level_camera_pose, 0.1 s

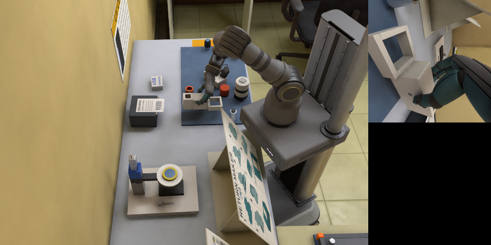R 29 1130 1085, -61 79 -5, 8 0 -100, 38, tips 14 12 105, 18 62 105, 3 63 105. Base. Camera 1225, -2 76 64, 100 3 0
R507783521439579495508500400038t500500500i500500500m500500500 B500500500

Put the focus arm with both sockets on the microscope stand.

R498774512439579495508500400023t502533490i499477493m500488497
